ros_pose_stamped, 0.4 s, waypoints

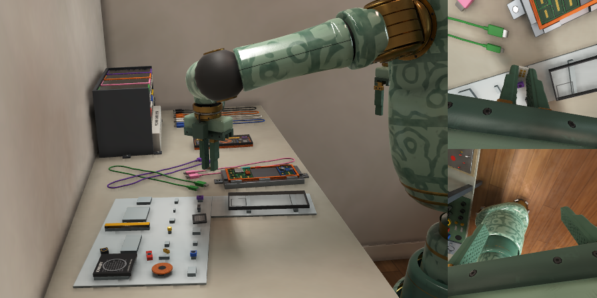R 379 -254 890, -1 0 -100, 0 -100 0, 110. L 485 341 838, 0 0 -100, -96 -29 0, 14. Base. Camera -504 1121 1285, 73 -61 -31, -65 -76 -3
right_pose: {position: {x: 0.3793, y: -0.2544, z: 0.8898}, orientation: {x: 1.000, y: 0.000, z: -0.006, w: 0.001}}
right_gripper: {position: 0.1100}
left_pose: {position: {x: 0.4853, y: 0.3408, z: 0.8379}, orientation: {x: -0.804, y: 0.594, z: 0.000, w: 0.002}}
left_gripper: {position: 0.0138}
base: {forward: 0.0000, left: 0.0000, turn_left: 0.000}

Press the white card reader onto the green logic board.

right_pose: {position: {x: 0.3792, y: -0.2546, z: 0.8899}, orientation: {x: 1.000, y: 0.000, z: -0.006, w: 0.001}}
left_pose: {position: {x: 0.4761, y: 0.2616, z: 0.8311}, orientation: {x: -0.897, y: 0.442, z: 0.000, w: -0.001}}
left_gripper: {position: 0.0078}
